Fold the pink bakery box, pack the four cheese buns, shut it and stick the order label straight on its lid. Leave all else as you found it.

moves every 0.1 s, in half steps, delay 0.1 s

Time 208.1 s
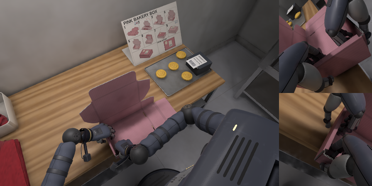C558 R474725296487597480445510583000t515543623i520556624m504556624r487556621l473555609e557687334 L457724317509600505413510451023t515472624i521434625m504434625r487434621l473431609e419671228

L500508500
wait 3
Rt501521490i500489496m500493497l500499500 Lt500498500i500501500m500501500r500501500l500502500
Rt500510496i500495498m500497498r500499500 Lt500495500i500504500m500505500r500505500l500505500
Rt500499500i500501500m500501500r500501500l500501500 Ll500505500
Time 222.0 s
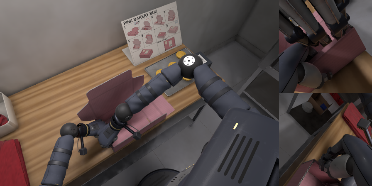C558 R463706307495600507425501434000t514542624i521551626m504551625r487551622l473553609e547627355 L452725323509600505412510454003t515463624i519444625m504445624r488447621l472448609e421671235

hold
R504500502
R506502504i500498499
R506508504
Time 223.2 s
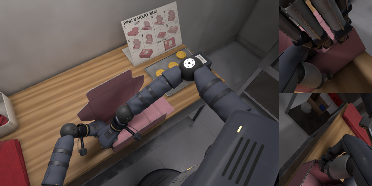C558 R463709306493600506425499434000t514540624i521548625m505551624r487547622l473549609e547630356 L452725323508599506412510454003t515463624i519444625m504445624r488447621l472448609e421671236

hold
R508544512
R506548512 L496506506
R506550512
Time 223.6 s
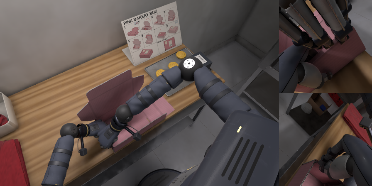C558 R463709306493600506425499434000t513539624i521547625m505551624r487547622l473549609e547630356 L452725323508600506412510454003t515463624i519444625m504445624r488447621l472448609e421671236

R506554512
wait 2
Lt501477491i501516493r499502499l500501500
Lt500482493i501514494m500505497
Lt500485495i500512496m500504498r499501499
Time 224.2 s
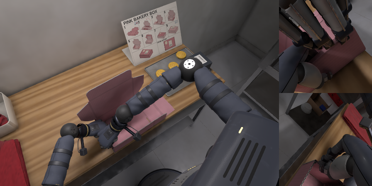C558 R463709306493600506425499434000t513538625i521547624m505551624r487547622l473549609e547631355 L452725323508600506412510454004t515464624i521444625m504445624r488447621l472448609e421671236

Lt499486495i499510496m500503498l500499500
Lt499487496i499509497m501502499r500500501
Lt499488496r500499500
R508550514 Lt500486495i499511495r501500500l501500500
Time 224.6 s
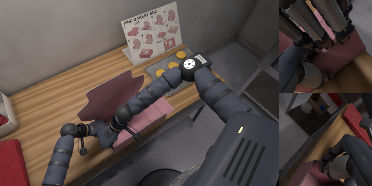C558 R463709306493600506425499434000t513538625i521547624m505551624r487547622l473549609e547631355 L452725323508600506412510454004t515464624i521444625m504445624r487447622l472447609e421671236

R508534512 L496506504t500476490i499516493m500504498r501504499
R508516510e498490500 L498504502t500473488i499518491m500505497r501503499l501501500
R508502508e500484500 L498502500t501473488i499519492m500506497
R508492504502502498500 L500500500r501504498
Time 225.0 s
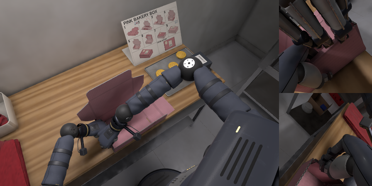C558 R463708307495600507425501434000t514541624i521550625m504552624r487547622l473549609e547628356 L452725323509599506412510454003t515463624i521444625m505445624r488447621l473447609e421672235

R508492504502512500500t502509498i499492497 Lr500503499l499501500
R508496502500522500500t502508498i499496498r500504500l500503500e504488502 Li498519491
R506498502500526500500t502509498i499496498m500499500l500504500e512502506 L500502498
R504500502500526500500t502510497i499495498m500498500
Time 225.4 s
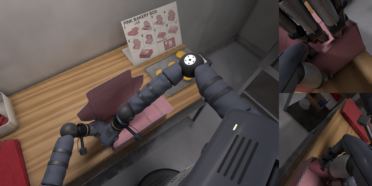C558 R465707307497600507418501442000t514543624i521551626m504552624r487549621l473550609e548626356 L452725323508600505412510454003t516464624i523445626m505445624r487447621l472448609e421671235

R502500502500516500500t503511496
Rt503511496i499492497m500497499 Li496517492r501504498l501500500
Rt503512495
Rt502504498i500495498m500499499
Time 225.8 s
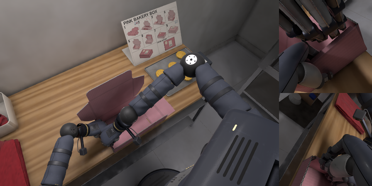C558 R465707308497600508413501451000t514544624i521552626m504552625r487551622l473553609e549626357 L452725323508599505412510454003t516464624i523445625m505446624r487447621l473448609e421672235

Rt502502500i500496499
Rt502502499i500497499
R500502500t501503499 Li497518492m500505498l501501499
hold
R500502500
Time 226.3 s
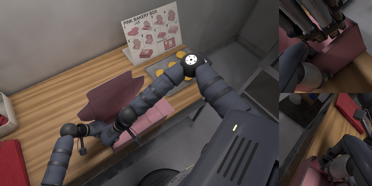C558 R465707308497600508413501450000t513542624i521550625m504552625r487551622l473553609e549626356 L452725323509600505412510454003t515464624i521445625m505445624r488447621l473448609e421672235

Rt502504498 Lt501473489i503520491
Ri500501500
hold
R498502500 Li498518491r500503499
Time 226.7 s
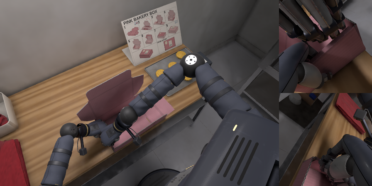C558 R465707308497600508413501450000t513541624i521549625m504552624r487551622l473553609e548626356 L452725323509599505412510454003t515464624i522445625m505446624r488448621l473448609e421672235

R496504498t501504499
R496508496
R498514498i501501500 L500502500
R498522500 Lr501504498l499500500
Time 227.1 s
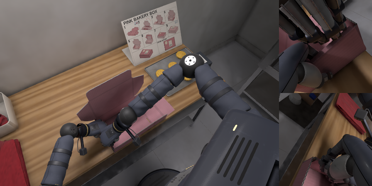C558 R465708307497600507413501450000t513540624i521547625m504552624r487551622l473553609e548627356 L452725323508600505412510454003t515464624i522445625m505445624r487447621l474448609e421672235

R500532502 L500504502
R502534504502500498500t502505498i501505501m500501501 L498504504
hold
Rt502506498
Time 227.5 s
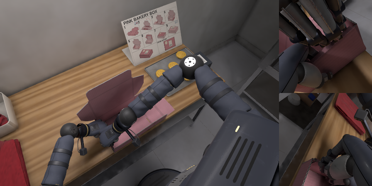C558 R464708307496600507413500451000t512538624i521543623m504549623r487551622l473553609e547628356 L452725323508600505412510454003t515464624i522445625m505445624r488447621l473447609e421672236

R504532506i502508502
Ri502508502
Rt502506498
R504534506 Ll501501500
R504540506i502509502 L498504504
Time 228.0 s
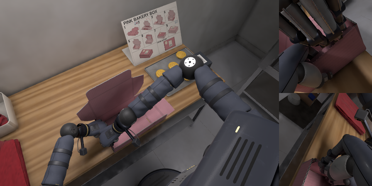C558 R464709307496600507413500451000t512537624i521543623m505548623r487551622l473553609e547628356 L452725323508600505412510454003t515463624i522445625m505445624r488447621l473447609e421672236

R504544506t501506498
R504546508i502510503
R504546508 L498504506
Rt502506498i503511503
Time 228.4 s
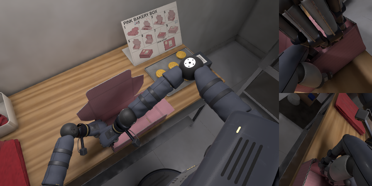C558 R463709307495600507413499450000t511536624i521541622m505547622r487551622l473553609e547629356 L452726323508600505412509454003t515463624i522444625m505445624r488447621l473448609e421672236

Ri503512503
Ri503512503
Ri503513504 Lt499475489i498517493m500506497
Rt501506499i503513504 Lt498482493i499513495m500504498
R506546508i504513504 Lt498486495i499511496m500502499r500503499
